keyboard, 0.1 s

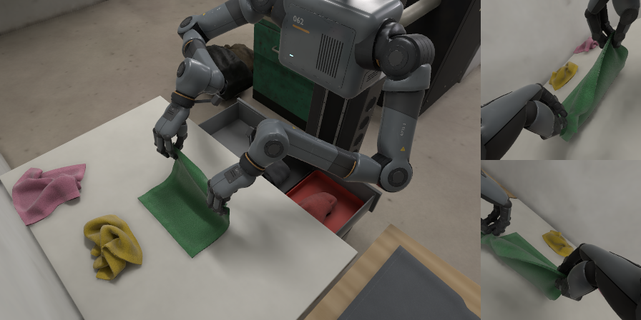R -183 706 669, -2 99 -11, -64 -9 -77, 0, tips 17 44 121, 24 56 125, 6 56 124, -13 51 121. L -49 738 521, -10 99 -4, 90 11 43, 0, tips 18 -45 121, 25 -61 125, 6 -58 125, -13 -52 121. Base. Camera 953, 0 74 67, 100 0 0

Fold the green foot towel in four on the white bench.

R> a2 f2 s4 i1 L> a2 f1 s2 l1
